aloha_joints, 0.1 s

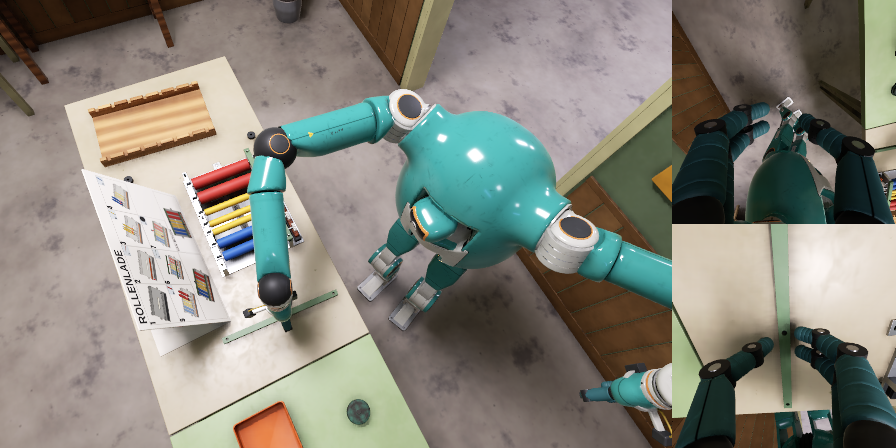R joints 104 49 -98 82 -77 70 -17, 542 -152 46, 0 0 -100, -37 -93 0, 23, tips 0 -20 146, 12 19 147, -12 20 147. L joints 112 124 -70 119 -60 110 -15, 255 448 310, 1 0 -100, 76 -65 1, 32, tips 0 25 145, 12 -24 147, -12 -24 147. Torso joints 467. Base. Camera 665 63 1147, -34 -24 -91, -69 73 7
[1.954, 2.170, -1.226, 2.080, -1.052, 1.924, -0.267, 0.25, 0.000, 0.025, 0.145, 0.012, -0.024, 0.147, -0.012, -0.024, 0.147, 1.814, 0.850, -1.711, 1.427, -1.338, 1.223, -0.299, 0.18, 0.000, -0.020, 0.146, 0.012, 0.019, 0.147, -0.012, 0.020, 0.147, 0.467, 0.000, 0.000, 0.000]

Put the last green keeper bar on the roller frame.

[1.953, 2.169, -1.226, 2.080, -1.053, 1.924, -0.267, 0.25, 0.000, 0.025, 0.146, 0.012, -0.024, 0.147, -0.012, -0.024, 0.147, 1.802, 0.843, -1.714, 1.422, -1.347, 1.211, -0.298, 0.18, 0.000, -0.020, 0.146, 0.012, 0.019, 0.147, -0.012, 0.019, 0.146, 0.467, 0.000, 0.000, 0.000]
